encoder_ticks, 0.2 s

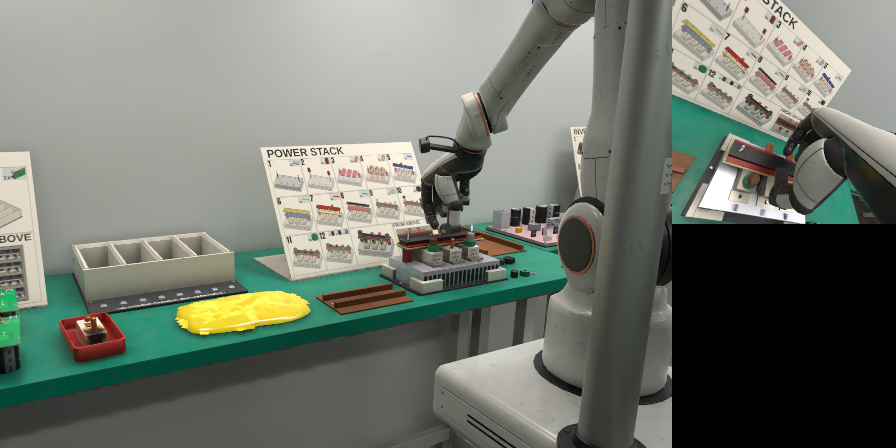R joints 17 0 126 -7 19 -8, 572 -139 100, -1 -5 -100, 97 -24 0, 13, tips 24 42 155, 25 90 157, 9 62 105, -14 57 94, -30 55 84. Torso joints 428. Base. Camera -399 670 398, 85 -48 -22, -49 -87 2
2240,2052,3478,1973,2268,1963,13,24,42,155,25,90,157,9,62,105,-14,57,94,-30,55,84,428,0,0,2048

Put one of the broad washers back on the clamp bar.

2267,2045,3451,2005,2310,1902,14,24,38,155,25,89,157,9,62,105,-14,58,94,-30,55,84,428,0,0,2048
